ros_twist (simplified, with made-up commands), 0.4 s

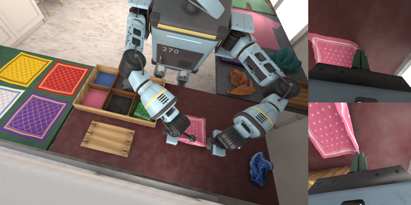R 543 51 80, -7 1 -100, 100 -1 -7, 2. L 541 267 70, -6 0 -100, 100 1 -6, 2. Base. Camera 785 -43 793, -51 -4 -86, -22 97 9

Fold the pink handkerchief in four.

right_twist: {linear: {x: 0.005, y: 0.001, z: -0.002}, angular: {x: 0.00, y: 0.00, z: 0.00}}
right_gripper: {position: 0.000}
left_twist: {linear: {x: 0.003, y: 0.001, z: -0.001}, angular: {x: 0.01, y: -0.01, z: 0.00}}
left_gripper: {position: 0.003}
cmd_vel: {linear: {x: 0.000, y: 0.000}, angular: {z: 0.000}}
